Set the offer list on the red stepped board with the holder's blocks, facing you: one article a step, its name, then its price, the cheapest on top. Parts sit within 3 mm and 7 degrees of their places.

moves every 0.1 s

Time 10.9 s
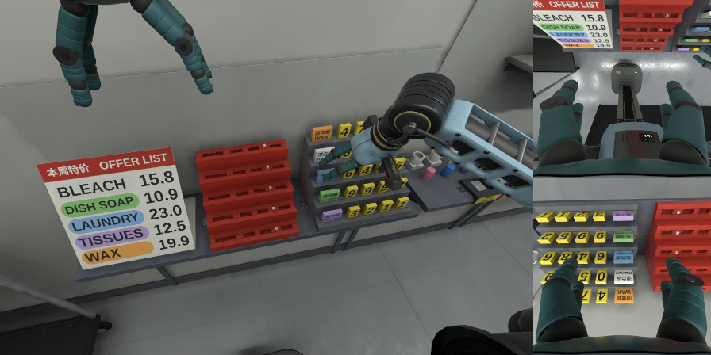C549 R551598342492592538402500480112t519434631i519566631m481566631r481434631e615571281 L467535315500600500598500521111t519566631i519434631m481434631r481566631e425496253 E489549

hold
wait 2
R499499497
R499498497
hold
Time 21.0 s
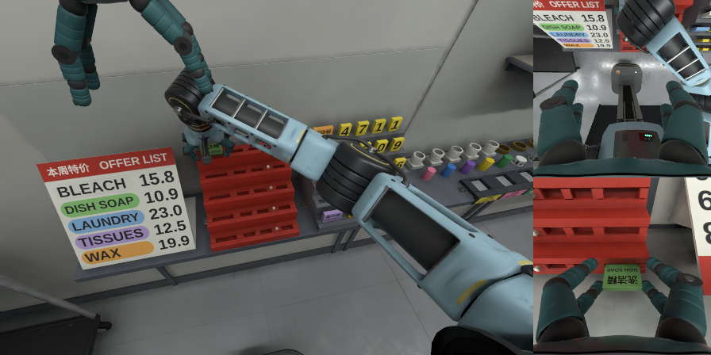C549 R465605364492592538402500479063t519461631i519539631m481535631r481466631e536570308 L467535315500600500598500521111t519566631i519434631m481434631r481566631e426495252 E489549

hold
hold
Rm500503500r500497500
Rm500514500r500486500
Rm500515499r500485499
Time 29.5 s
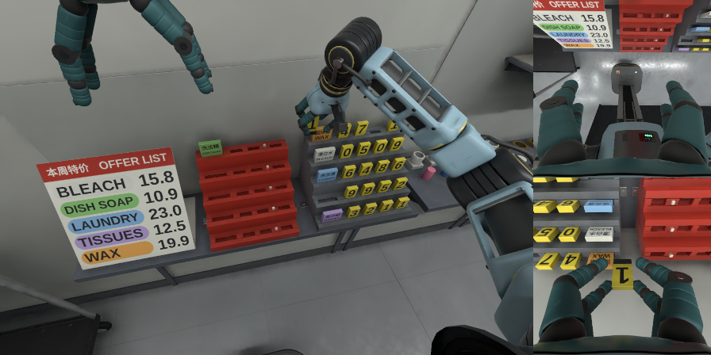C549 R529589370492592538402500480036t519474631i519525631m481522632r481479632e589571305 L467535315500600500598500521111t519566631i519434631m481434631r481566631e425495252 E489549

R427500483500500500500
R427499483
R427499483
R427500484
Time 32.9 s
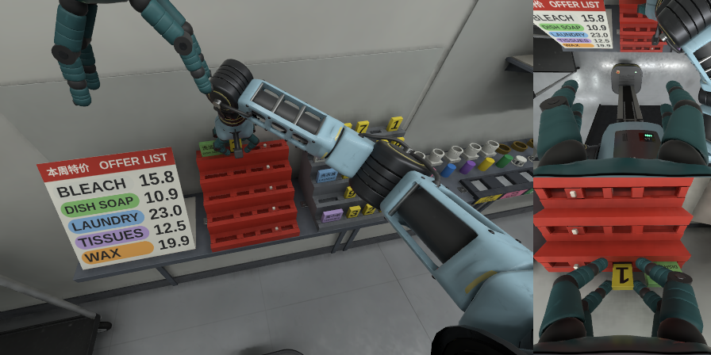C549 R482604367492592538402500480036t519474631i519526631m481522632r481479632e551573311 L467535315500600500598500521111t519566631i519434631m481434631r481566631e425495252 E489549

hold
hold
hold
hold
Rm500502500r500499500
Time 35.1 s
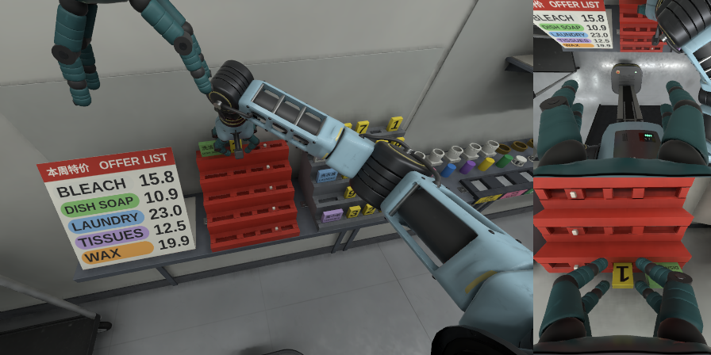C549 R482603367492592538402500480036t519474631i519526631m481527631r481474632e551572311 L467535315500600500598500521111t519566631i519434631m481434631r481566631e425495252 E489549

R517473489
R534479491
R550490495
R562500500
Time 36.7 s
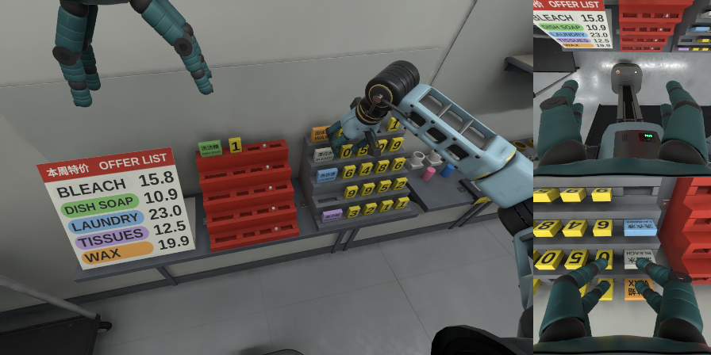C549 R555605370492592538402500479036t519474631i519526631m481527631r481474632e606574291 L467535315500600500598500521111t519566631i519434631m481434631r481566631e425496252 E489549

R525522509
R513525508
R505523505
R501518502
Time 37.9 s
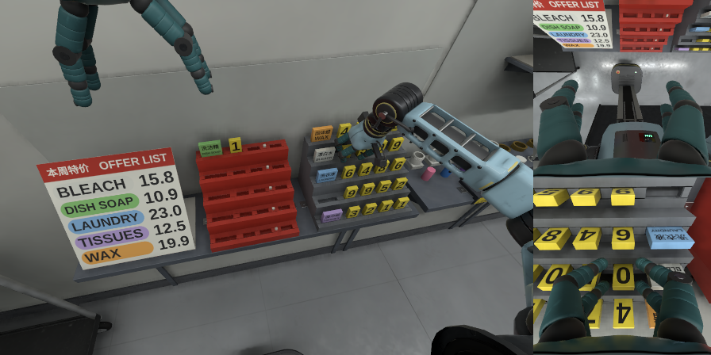C549 R562616373492592538402500480036t519474631i519526631m481527631r481473631e607576289 L467535315500600500598500521111t519566631i519434631m481434631r481566631e425496252 E489549

hold
R498498499
hold
hold
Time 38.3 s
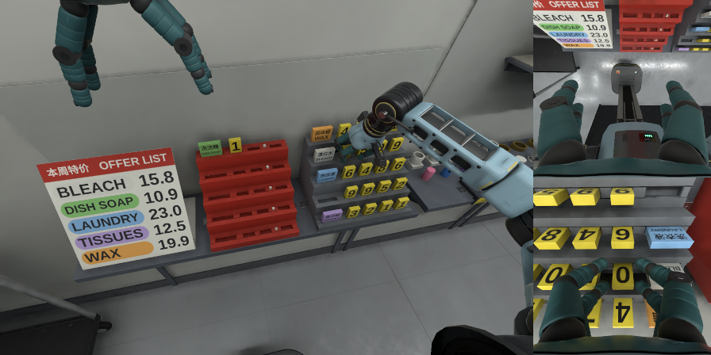C549 R562616374492592538402500480036t519474631i519526631m481527631r481473631e607576289 L467535315500600500598500521111t519566631i519434631m481434631r481566631e425496252 E489549

hold
R499499498
Rm500493500r500508500
hold
hold
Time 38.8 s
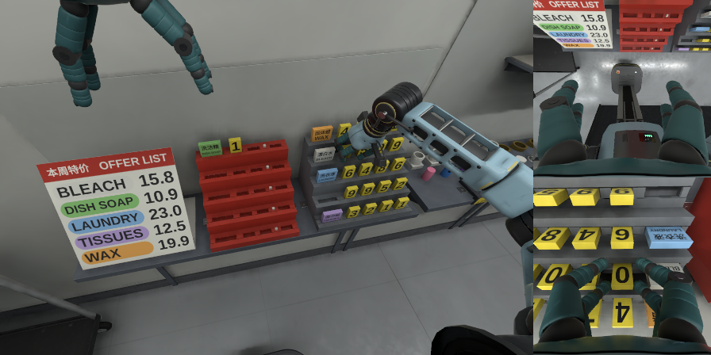C549 R562616373492592538402500480036t519474631i519526631m481523631r481477631e607576289 L467535315500600500598500521111t519566631i519434631m481434631r481566631e425496252 E489549

Rm500495500r500505500
Rm500493499r500507500
Rm500490498r500509499
Rm500488497r500510499
Rm500486496r500512497
Rm500485495r500514496
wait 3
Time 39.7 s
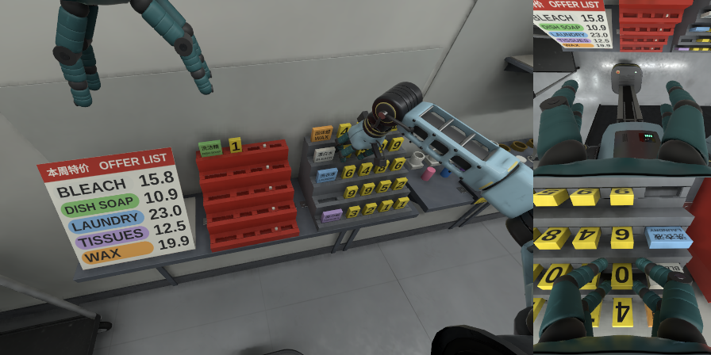C549 R562616373492592538402500480036t519474631i519526631m481521632r481478632e607576289 L467535315500600500598500521111t519566631i519434631m481434631r481566631e425496253 E489549

R499495499
R499488498
R500475496
R500464492
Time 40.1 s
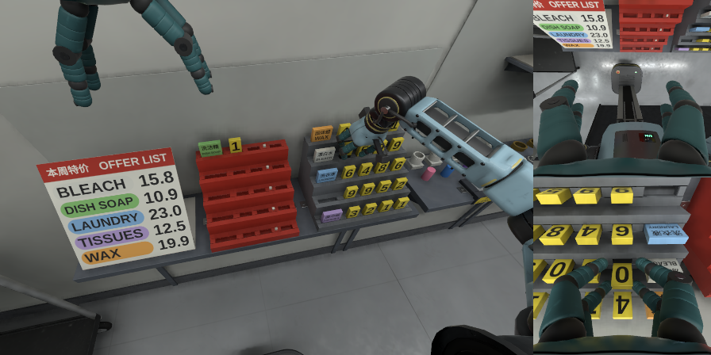C549 R562612373492592538402500480036t519474631i519526631m481521632r481478632e607575289 L467535315500600500598500521111t519566631i519434631m481434631r481566631e425495252 E489549

R495458483
R486459476
R468467477
R451476483
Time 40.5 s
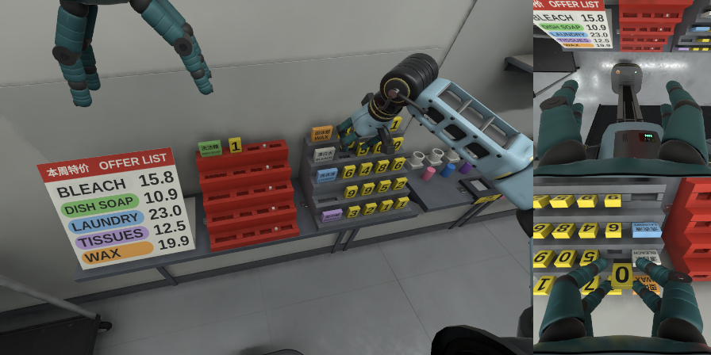C549 R556600367492592539402500480036t519474631i519526631m481521632r481478632e608572290 L467535315500600500598500521111t519566631i519434631m481434631r481566631e425496253 E489549

R437483489
R430487493
R428488494
R428488494
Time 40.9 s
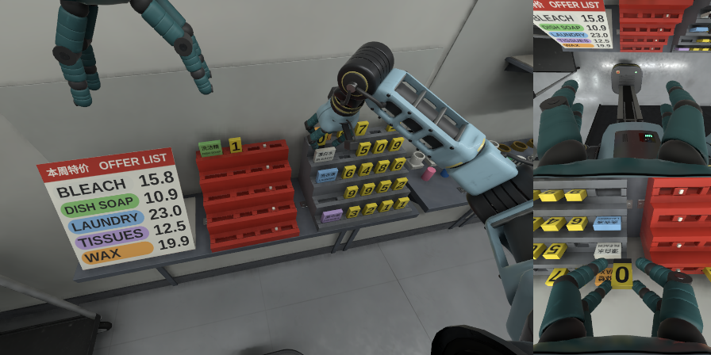C549 R535596365493592538402500480036t519474631i519526631m481521632r481478632e596574299 L467535315500600500598500521111t519566631i519434631m481434631r481566631e425496252 E489549

R428488494
R428488494
R427489495
R428491497
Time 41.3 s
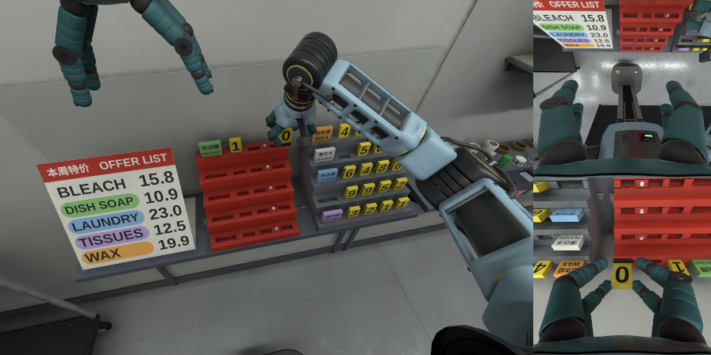C549 R515593364493592538402500480036t519474631i519526631m481521632r481478632e579574308 L467535315500600500598500521111t519566631i519434631m481434631r481566631e425495252 E489549

R435498504
R445506511
R462515516
R478522516
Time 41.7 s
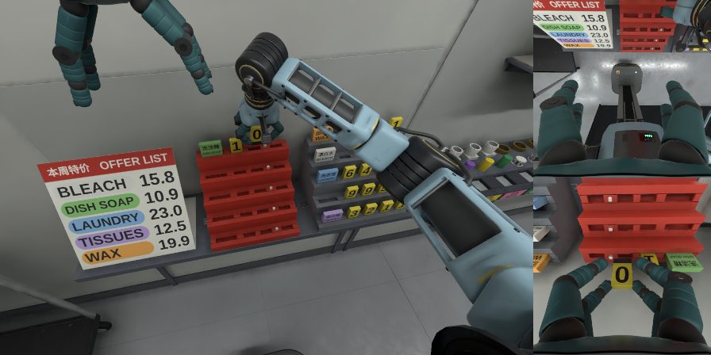C549 R495594367493592537402501480036t519474631i519526631m481521632r481478632e563571312 L467535315500600500598500521111t519566631i519434631m481434631r481566631e426495252 E489549

R490522512
R497518507
R500511503
hold
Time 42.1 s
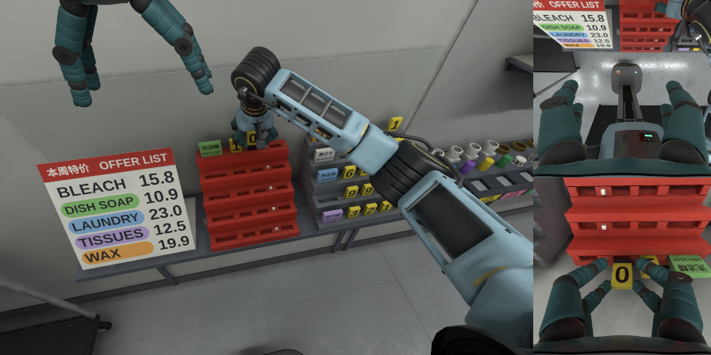C549 R493600370493592538402500480036t519474631i519526631m481521632r481478632e560573311 L467535315500600500598500521111t519566631i519434631m481434631r481566631e425495252 E489549

hold
hold
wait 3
R501500499
R502500499
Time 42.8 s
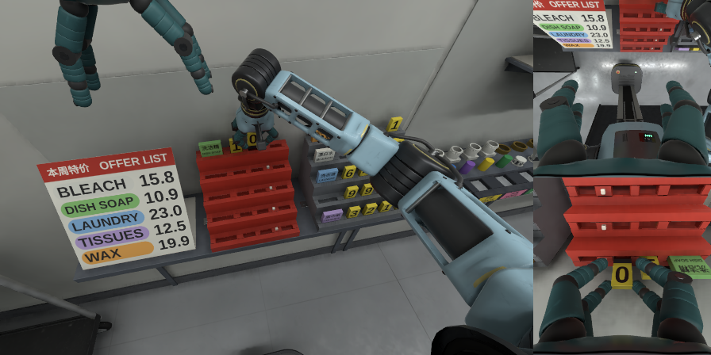C549 R493600370492592538402500480036t519474631i519526631m481521632r481478632e560573311 L467535315500600500598500521111t519566631i519434631m481434631r481566631e425495252 E489549

hold
hold
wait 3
R500500499
R500502499
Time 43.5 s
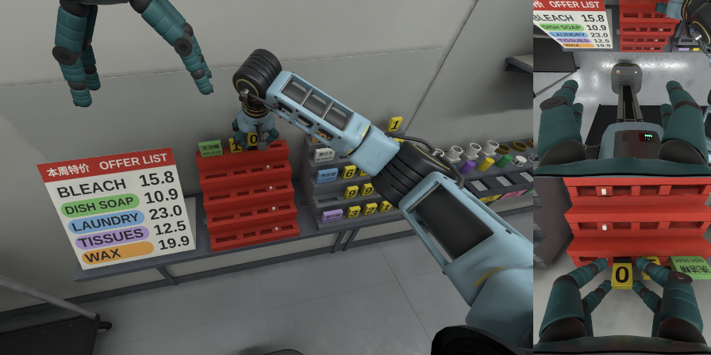C549 R494601370492592538402500480036t519474631i519526631m481521632r481478632e560573311 L467535315500600500598500521111t519566631i519434631m481434631r481566631e425495252 E489549

R500504499
R500505498
R500506498
R501506499
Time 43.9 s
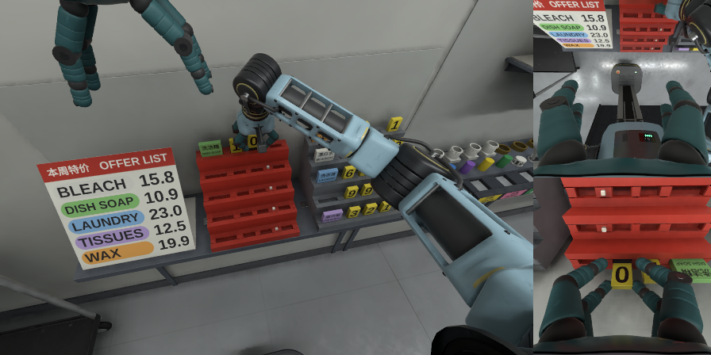C549 R494603370492592538402500480036t519474631i519526631m481521632r481478632e560574311 L467535315500600500598500521111t519566631i519434631m481434631r481566631e425495252 E489549

R501506499
R501507499
hold
R500503499
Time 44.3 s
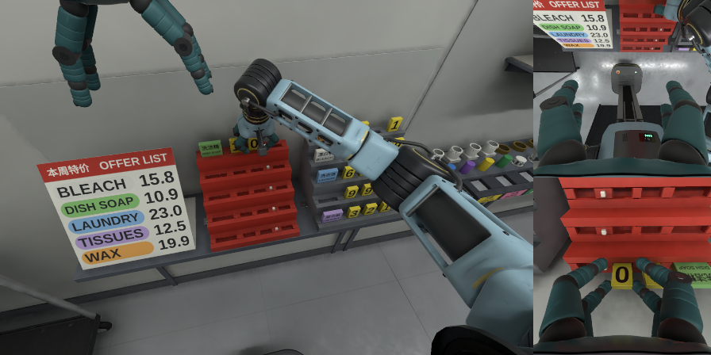C549 R494605370492592538402500480036t519474631i519526631m481521632r481478632e561575311 L467535315500600500598500521111t519566631i519434631m481434631r481566631e425495252 E489549

R500501499
hold
hold
Rm500506500r500494500
Rm500510500r500490500
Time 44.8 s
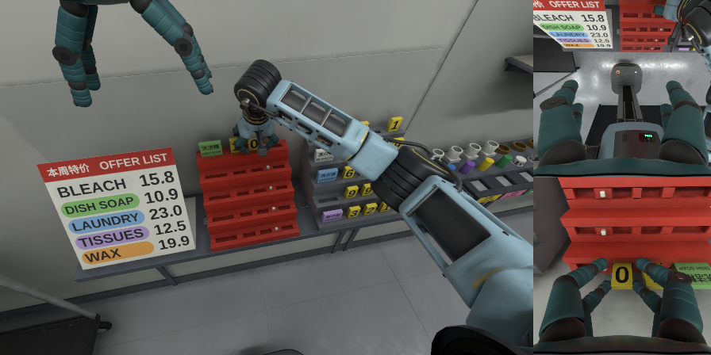C549 R494605370492592538402500480036t519474631i519526631m481523632r481476632e561575311 L467535315500600500598500521111t519566631i519434631m481434631r481566631e425495252 E489549

Rm500510500
hold
Rm500499500r500501500
Rm500496500r500504500
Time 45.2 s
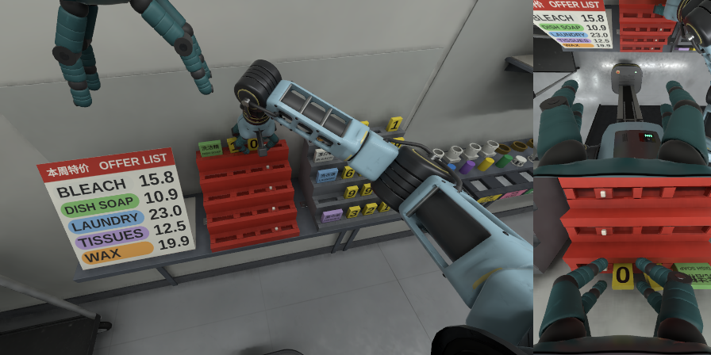C549 R494605370492592538402500480036t519474631i519526631m481528632r481470632e561575311 L467535315500600500598500521111t519566631i519434631m481434631r481566631e425495252 E489549

Rm500493500
Rm500496500
Rm500500499r500501499
Rm500502500
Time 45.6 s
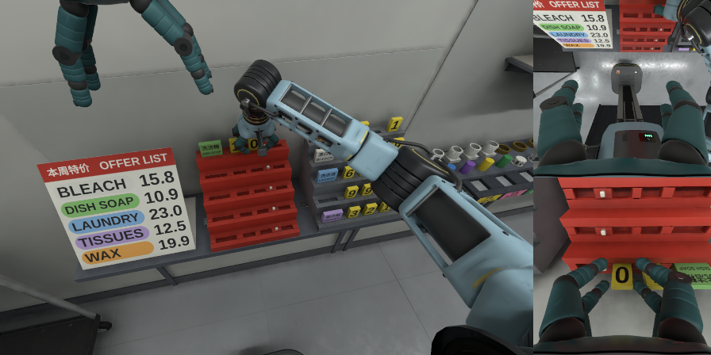C549 R494605370492592538402500480036t519474631i519526631m481524631r481473632e561575311 L467535315500600500598500521111t519566631i519434631m481434631r481566631e425495252 E489549

hold
Rm500502500
Rm500502500
Rm500502500
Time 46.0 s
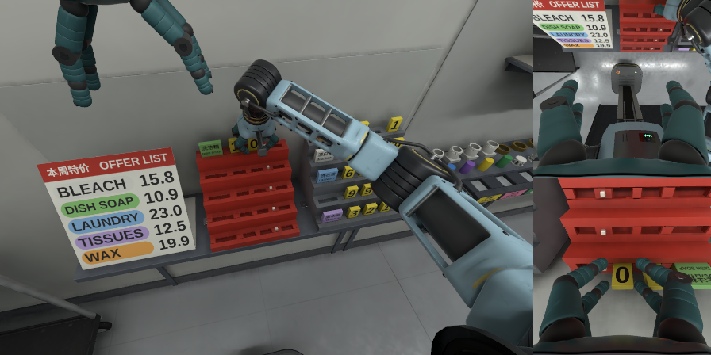C549 R494605370492592538402500480036t519474631i519526631m481526631r481473631e561575311 L467535315500600500598500521111t519566631i519434631m481434631r481566631e425495252 E489549

Rm500501500
hold
hold
R501492498
R502485496
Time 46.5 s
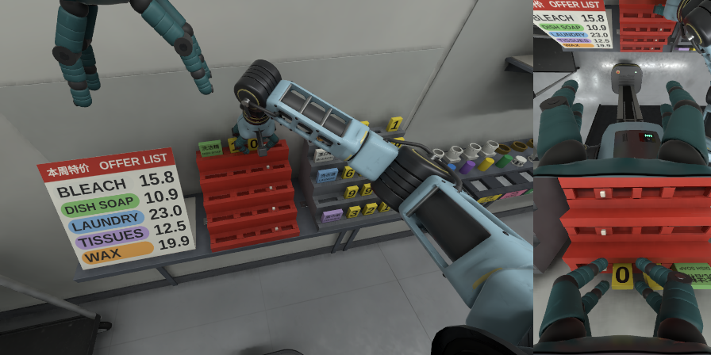C549 R494605370492592538402500480036t519474631i519526631m481526631r481473631e561575311 L467535315500600500598500521111t519566631i519434631m481434631r481566631e425495252 E489549

R509476492
R519472489
R536479492
R553489497
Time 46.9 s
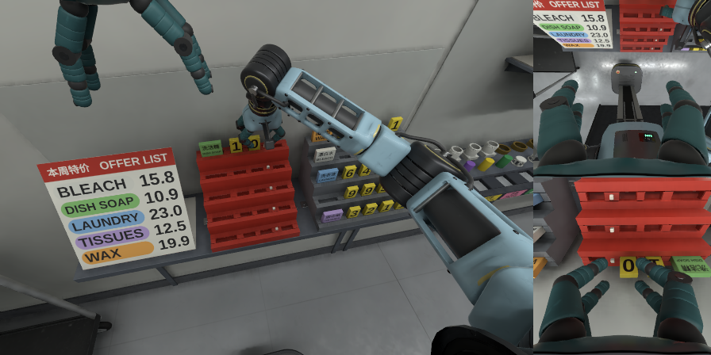C549 R499597368492592539402500480036t519474631i519526631m481527631r481473631e566573311 L467535315500600500598500521111t519566631i519434631m481434631r481566631e426495252 E489549

R565499502
R571504505
R573506506
R574507507
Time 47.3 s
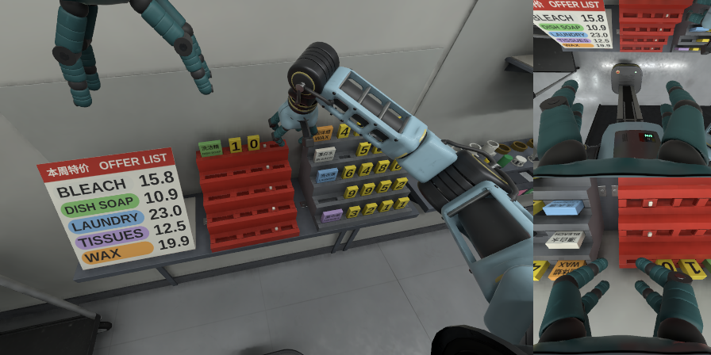C549 R520598369492592538402500479036t519474631i519526631m481527631r481473631e582575307 L467535315500600500598500521111t519566631i519434631m481434631r481566631e425495252 E489549

R573506507
R573506506
R573506506
R573506506
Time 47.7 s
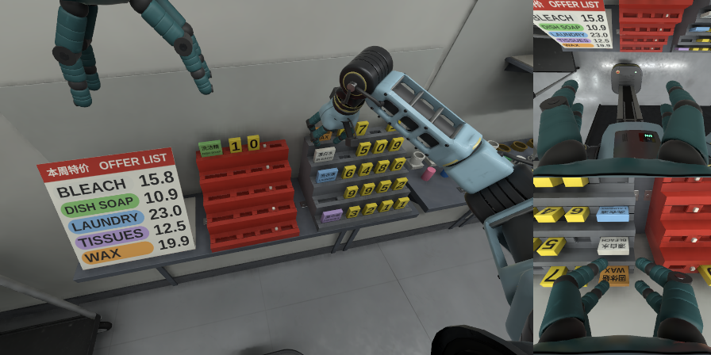C549 R543600372492592538402500479036t519474631i519526631m481527631r481473631e598574298 L467535315500600500598500521111t519566631i519434631m481434631r481566631e425495252 E489549

R573506507
R572506507
R572506506
R572506506
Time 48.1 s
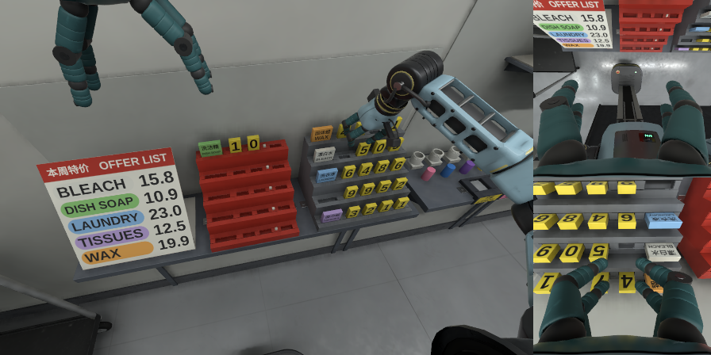C549 R564602374492592538402500479036t519474631i519526631m481527631r481473631e608572290 L467535315500600500598500521111t519566631i519434631m481434631r481566631e425496252 E489549

R571506506
R569506506
R565507506
R558508507
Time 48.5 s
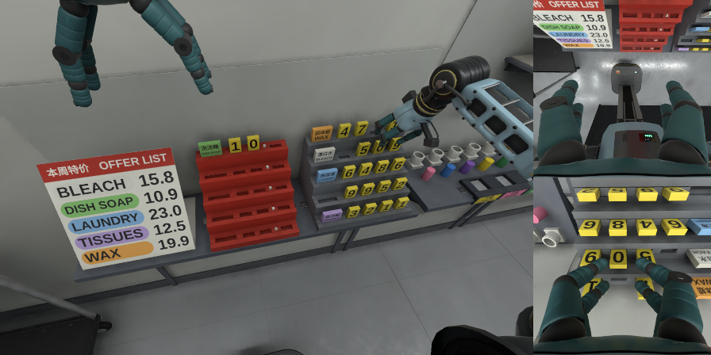C549 R589605377492592538402500479036t519474631i519526631m481527631r481473631e614569284 L467535315500600500598500521111t519566631i519434631m481434631r481566631e425496252 E489549

R544514509
R528521510
R514524508
R505524505
